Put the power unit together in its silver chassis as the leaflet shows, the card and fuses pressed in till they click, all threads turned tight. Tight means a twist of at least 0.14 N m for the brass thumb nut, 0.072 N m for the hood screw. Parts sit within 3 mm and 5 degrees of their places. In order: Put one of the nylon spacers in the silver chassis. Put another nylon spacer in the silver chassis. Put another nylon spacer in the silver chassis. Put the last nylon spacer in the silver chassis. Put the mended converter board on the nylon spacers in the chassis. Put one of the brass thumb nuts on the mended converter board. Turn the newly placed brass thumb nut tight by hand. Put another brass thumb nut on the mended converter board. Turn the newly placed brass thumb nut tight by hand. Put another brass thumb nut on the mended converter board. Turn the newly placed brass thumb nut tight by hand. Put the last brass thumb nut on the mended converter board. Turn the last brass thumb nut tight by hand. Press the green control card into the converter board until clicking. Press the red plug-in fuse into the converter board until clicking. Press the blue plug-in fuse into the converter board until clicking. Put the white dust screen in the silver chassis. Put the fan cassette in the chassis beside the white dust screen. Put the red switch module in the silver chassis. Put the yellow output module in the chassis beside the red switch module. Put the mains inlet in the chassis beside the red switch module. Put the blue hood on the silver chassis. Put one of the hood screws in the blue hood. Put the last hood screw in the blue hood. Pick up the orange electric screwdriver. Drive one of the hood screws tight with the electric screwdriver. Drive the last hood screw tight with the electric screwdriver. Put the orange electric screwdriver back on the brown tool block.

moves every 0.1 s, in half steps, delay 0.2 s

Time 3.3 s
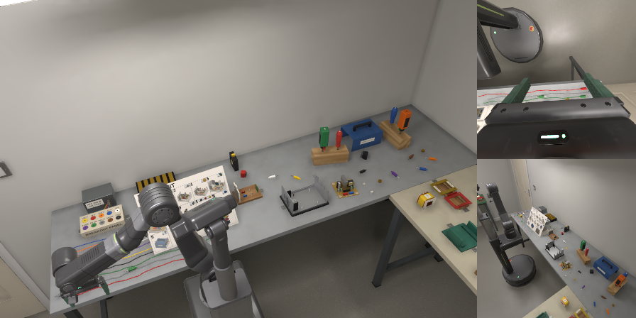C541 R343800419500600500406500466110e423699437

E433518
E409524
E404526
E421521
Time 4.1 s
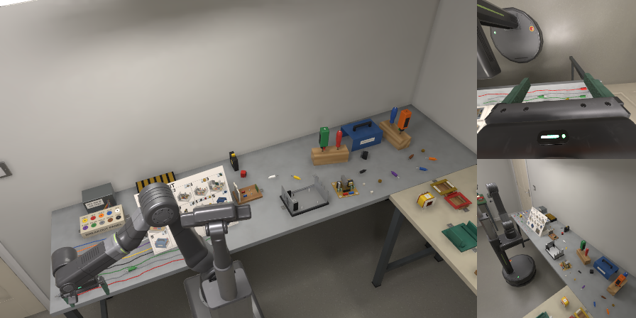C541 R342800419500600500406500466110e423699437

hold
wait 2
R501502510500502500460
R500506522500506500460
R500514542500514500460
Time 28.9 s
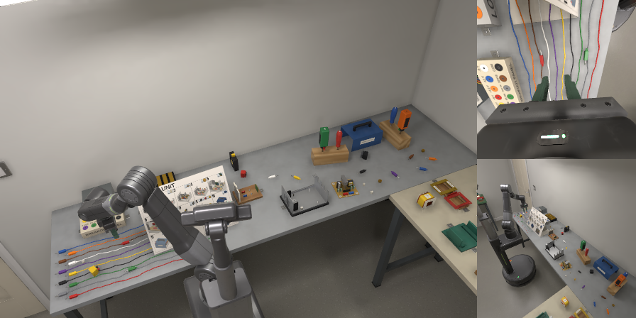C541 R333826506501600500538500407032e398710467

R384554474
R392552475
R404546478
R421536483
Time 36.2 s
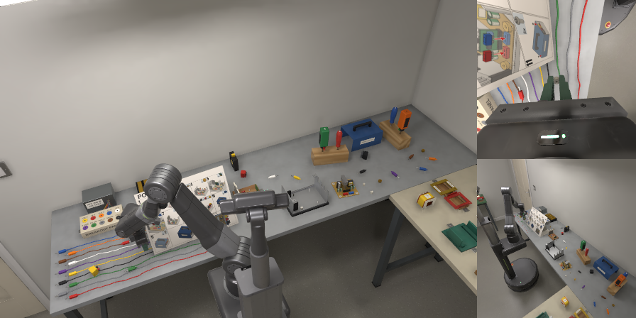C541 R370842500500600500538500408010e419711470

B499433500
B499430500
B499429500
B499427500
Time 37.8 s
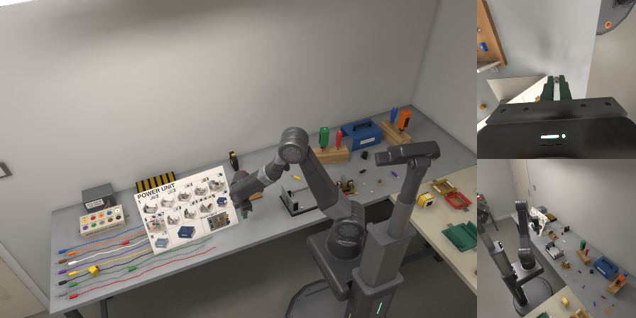C541 R480841538500600500538500408010e529711508

B499461500
B499467500
B500474500
B500481500
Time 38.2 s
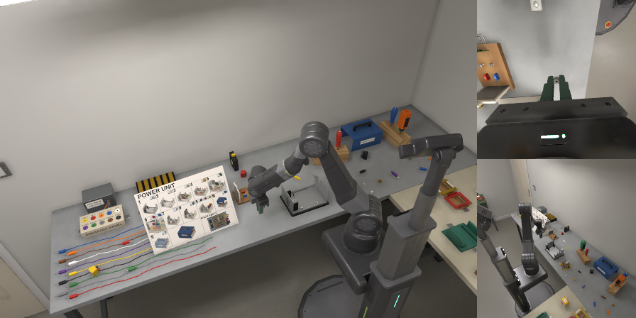C541 R498841544500600500538500408010e548711514

B500487500
B500493500
hold
hold
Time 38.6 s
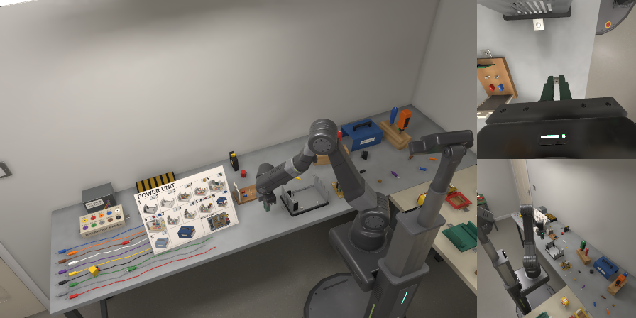C541 R505842546500600500538500408010e556711517

hold
hold
hold
R504490500
R506478500
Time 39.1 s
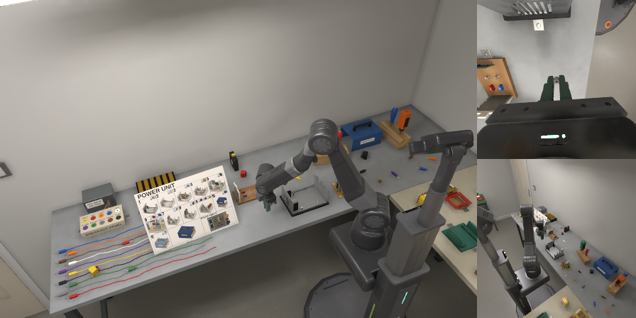C541 R505842546500600500538500408010e557711518

R518466505
R535458511
R563460519500502500500
R586466527
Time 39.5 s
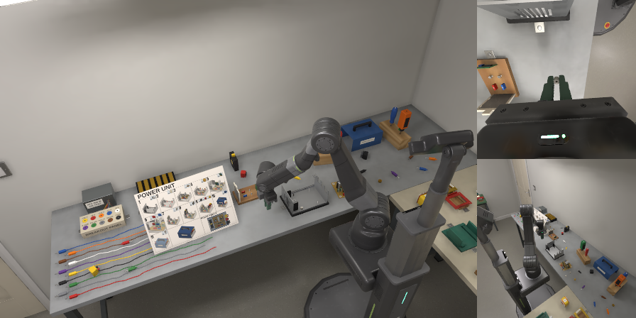C541 R506838547500600500538500408010e560709517

R604472533500502500500
R615476536
R621484538500502498500
R621490538500504498500
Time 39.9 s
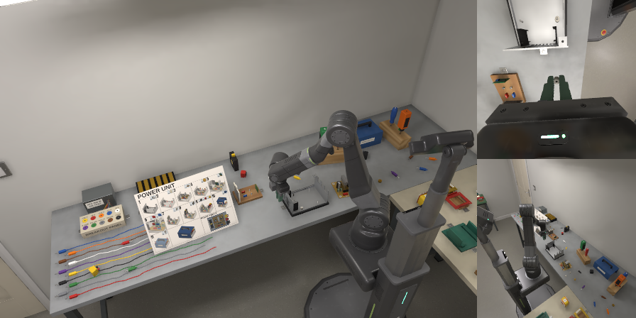C541 R522830552499600500537500407010e574703518

R617492538
R611494537
R600496532502502498500
R584498527
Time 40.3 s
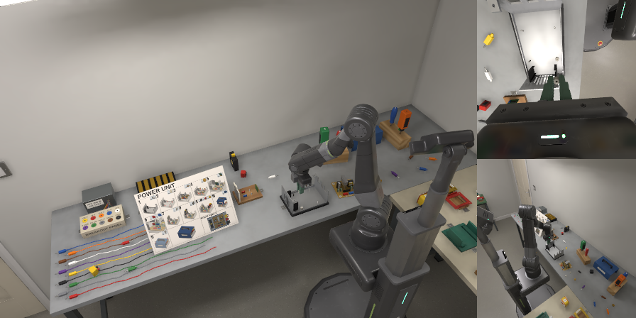C541 R548828560499600500535500406010e590698518

R564508521500502498500
R547524516
R525546510
R510562505
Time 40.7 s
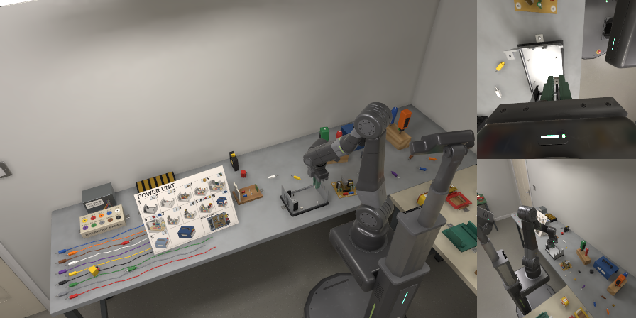C541 R564827565500600500534500406010e598697518

R502572500
R502570500
R500562500
R500550498
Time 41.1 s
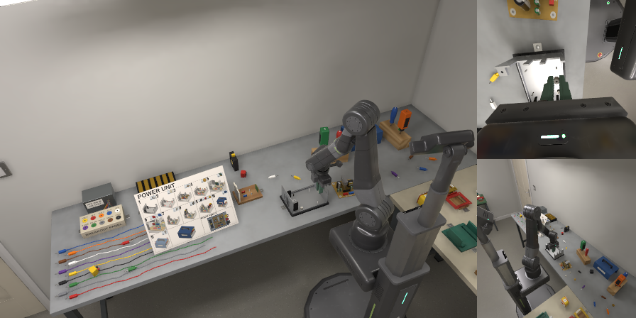C541 R569840567500600500534500406010e588700528

R500534498
R502520500
R502508500
hold
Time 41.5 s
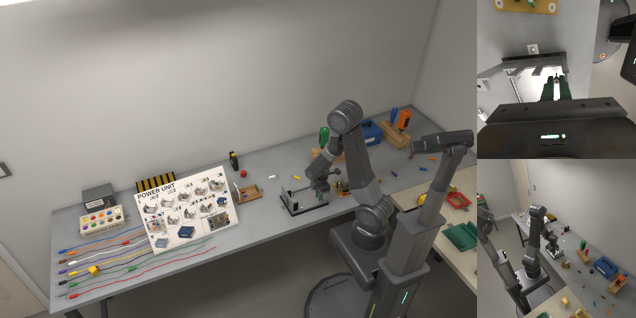C541 R569850567500600500534500406010e578706537

hold
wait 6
R500502498
hold
R500500500
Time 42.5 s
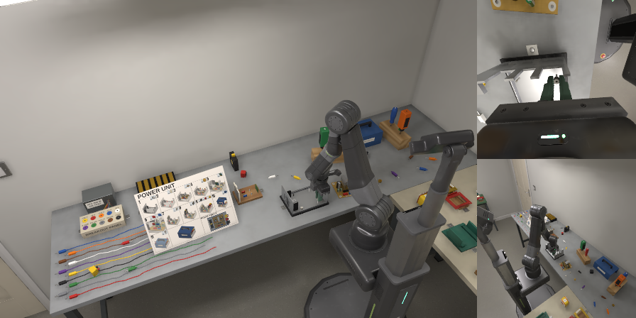C541 R569852567500600500534500406010e577706538

hold
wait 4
R500500498
R500502498
R500504498
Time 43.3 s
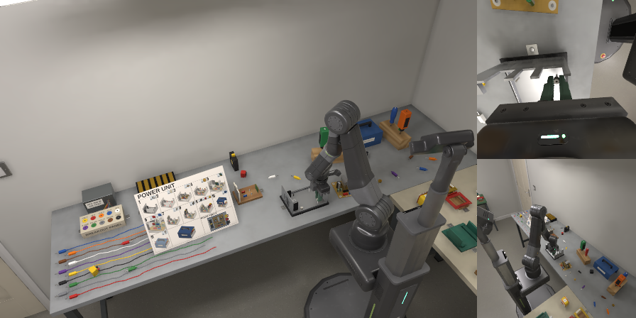C541 R569853567500600500534500406010e577706538

hold
R500504500
R502504500
R502504500
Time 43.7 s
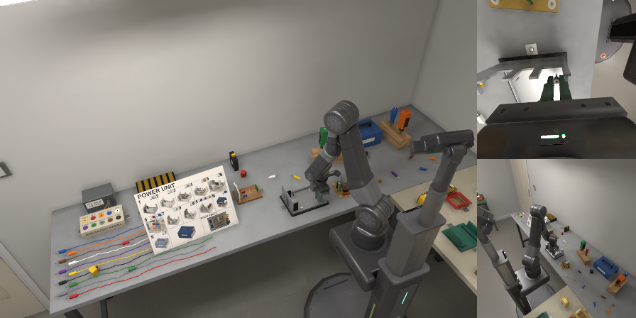C541 R569853567500600500534500406010e576707538

R502504498
hold
hold
hold
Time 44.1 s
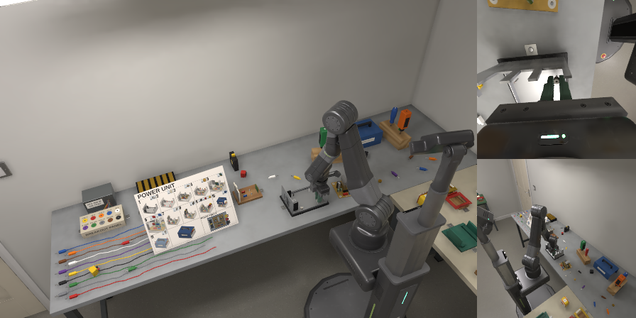C541 R569854567500600500534500406010e575708539

R500504500
R500510500
R500512498
R502510498
hold
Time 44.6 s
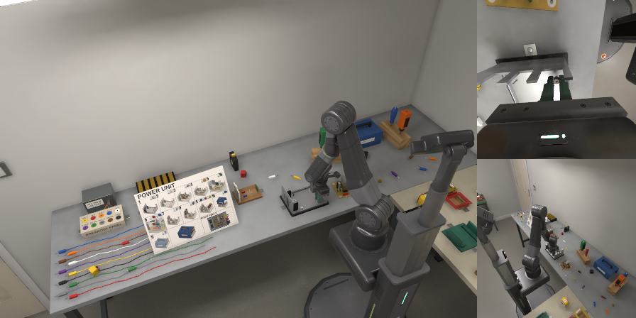C541 R569856567500600500534500406010e574708540

hold
hold
R500500500500500500510
R500500500500500500507
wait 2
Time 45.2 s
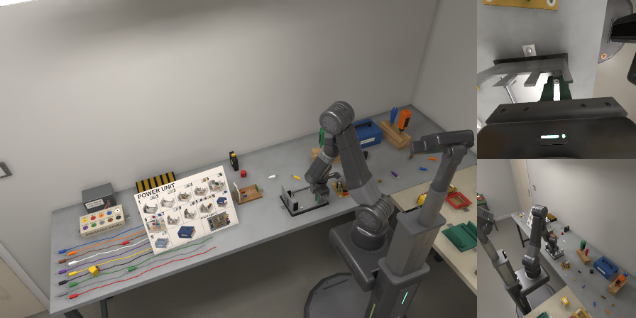C541 R569857567500600500534500406010e573709541

hold
hold
R502492498
R502482498
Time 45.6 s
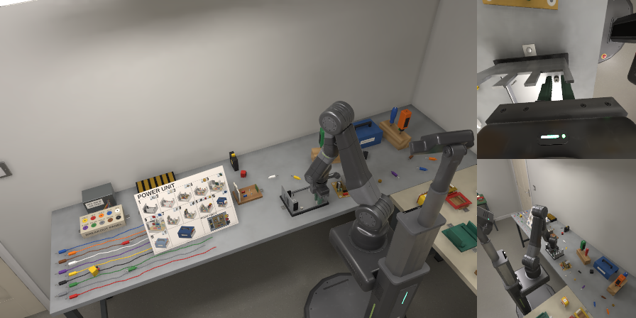C541 R569857567500600500534500406017e573709541

R502466498
R502452500
R502452500
R500466500
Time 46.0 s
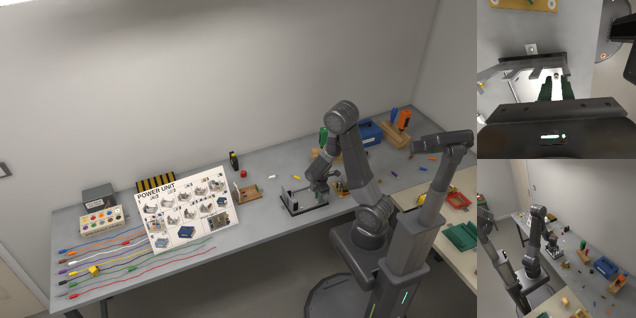C541 R569852567500600500534500406017e576707538

R500480500
hold
hold
hold
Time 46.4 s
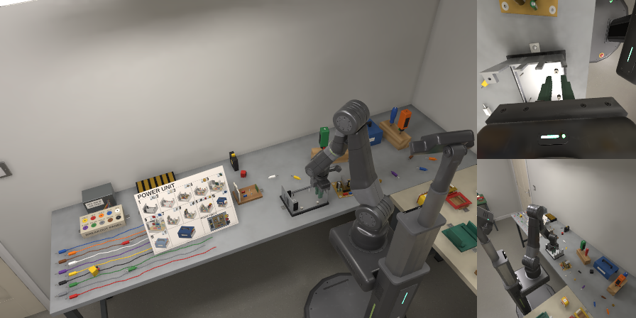C541 R569845567500600500534500406017e583703532

R500500500500500500491
hold
hold
hold
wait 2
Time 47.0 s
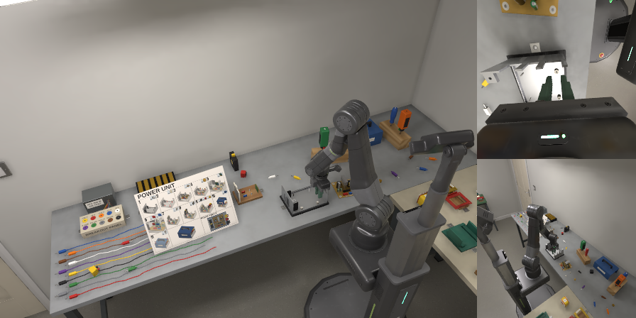C541 R569845567500600500534500406007e583703532

R502504498
R500510498
R500520498
R498528500
R500530500
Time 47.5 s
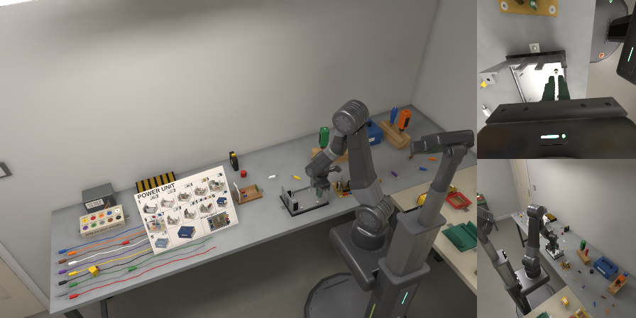C541 R569847567500600500534500406006e582703533

R500528500
R500524498
R500522498
R500516498
